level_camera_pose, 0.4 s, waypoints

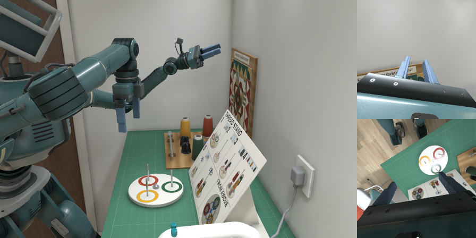R -149 294 818, 0 100 0, 20 0 98, 110. L 155 129 1201, 91 -36 -23, -11 33 -94, 34. Base. Camera 605, 0 33 94, 100 1 0
R463574454500600500520500598110 L539532550591464477489533406034 B500500500

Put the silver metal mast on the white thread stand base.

L539572549593527474463558428034
